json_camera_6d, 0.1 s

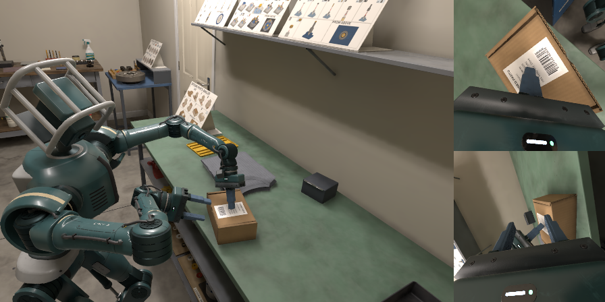R -77 200 982, 93 24 29, -34 86 38, 60. L 18 210 1107, 7 100 2, -80 5 59, 0. Base. Camera 781, 4 -89 -45
{"right": {"position": [-0.077, 0.200, 0.982], "rotation": [0.161, 0.453, -0.877, -0.344, 0.859, 0.380], "gripper": 0.060}, "left": {"position": [0.018, 0.210, 1.107], "rotation": [-0.591, 0.058, -0.804, -0.803, 0.050, 0.594], "gripper": 0.000}, "base": [0.000, 0.000, 0.000]}

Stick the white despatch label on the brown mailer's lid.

{"right": {"position": [-0.076, 0.201, 0.982], "rotation": [0.159, 0.452, -0.878, -0.344, 0.859, 0.380], "gripper": 0.060}, "left": {"position": [0.018, 0.215, 1.110], "rotation": [-0.591, 0.056, -0.805, -0.804, 0.047, 0.593], "gripper": 0.000}, "base": [0.000, 0.000, 0.000]}
